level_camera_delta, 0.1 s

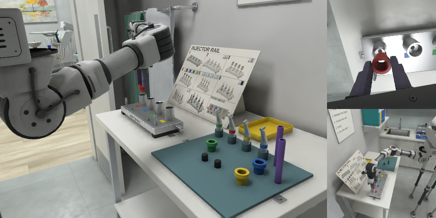R -103 246 1085, 0 100 -1, 59 -1 -81, 31. Base. Camera 370, -1 32 95, 100 5 0

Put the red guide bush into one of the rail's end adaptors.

R499507503501499500495 B500500500
